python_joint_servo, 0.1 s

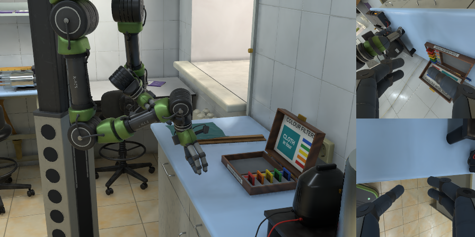R joints -6 -4 121 19 -112 64, 476 -183 141, 44 -22 -87, 49 -75 44, 40, tips 0 -29 146, 12 28 147, -12 28 147. L joints -78 -27 141 -48 -113 2, 307 10 233, 82 -35 -46, 3 82 -58, 39, tips 0 29 145, 12 -28 146, -12 -27 146. Torso joints 781. Base. Camera 730 -1404 759, -24 91 -33, 97 26 1
right.servo_j([-0.112, -0.073, 2.116, 0.340, -1.963, 1.110])
right.gripper.move(0.040)
right.move_thumb(0.000, -0.029, 0.146)
right.move_index(0.012, 0.028, 0.147)
right.move_middle(-0.012, 0.028, 0.147)
left.servo_j([-1.368, -0.473, 2.458, -0.845, -1.981, 0.036])
left.gripper.move(0.039)
left.move_thumb(0.000, 0.029, 0.145)
left.move_index(0.012, -0.028, 0.146)
left.move_middle(-0.012, -0.027, 0.146)
torso.move(0.781)
base.move(0.000, 0.000, 0.000)

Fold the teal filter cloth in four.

right.servo_j([-0.104, -0.075, 2.116, 0.342, -1.963, 1.103])
right.move_index(0.012, 0.029, 0.146)
right.move_middle(-0.012, 0.029, 0.146)
left.servo_j([-1.372, -0.464, 2.453, -0.848, -1.987, 0.033])
left.move_index(0.012, -0.028, 0.147)
left.move_middle(-0.012, -0.028, 0.146)
base.move(-0.015, 0.033, 0.108)
